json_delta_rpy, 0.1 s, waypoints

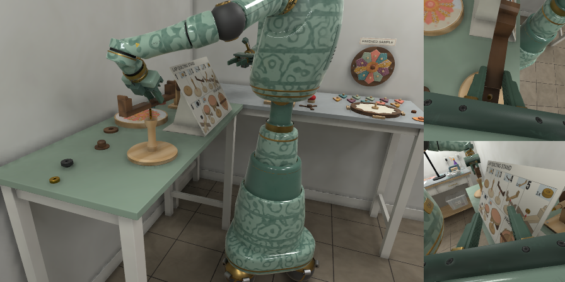R 268 -140 241, 34 93 -17, 94 -34 0, 44. L 362 468 192, -6 -66 -75, -100 9 0, 27. Base. Camera -125 1297 434, 30 -87 -38, -94 -34 2

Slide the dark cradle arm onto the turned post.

{"right": {"position": {"x": 0.2, "y": -0.1, "z": -0.3}}, "left": {"position": {"x": -0.6, "y": 1.9, "z": -4.0}, "grip": 0.16}, "base": {"forward": -0.1, "left": -0.1, "turn_left": 0.0}}
